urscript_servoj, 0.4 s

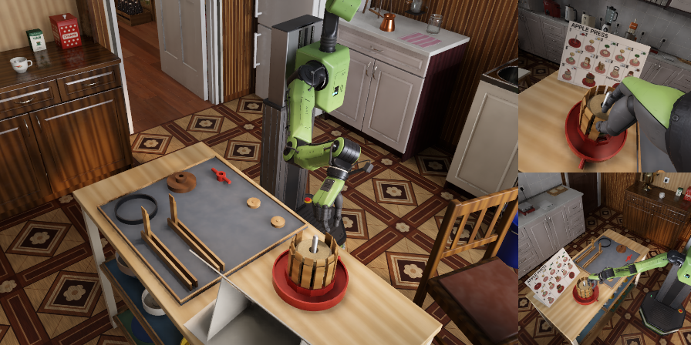R joints 51 47 73 -99 70, 556 -620 184, 31 -7 -95, -10 -99 5, 10, tips 15 29 124, 15 65 125, 6 43 74, -10 41 66. Torso joints 605. Base. Camera 1054 -1501 1093, -54 60 -59, 73 69 3
servoj([0.8825, 0.8240, 1.2783, -1.7355, 1.2281])
rq_move(227)
set_thumb([0.015, 0.029, 0.124])
set_index([0.015, 0.065, 0.125])
set_middle([0.006, 0.043, 0.074])
set_ring([-0.010, 0.041, 0.066])
set_torso([0.605])
set_base([0.000, 0.000, 0.0000])

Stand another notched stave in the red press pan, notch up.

servoj([0.9753, 0.7505, 1.2923, -1.7766, 0.9632])
rq_move(216)
set_thumb([0.015, 0.026, 0.124])
set_index([0.015, 0.067, 0.125])
set_base([0.000, 0.000, -0.0001])
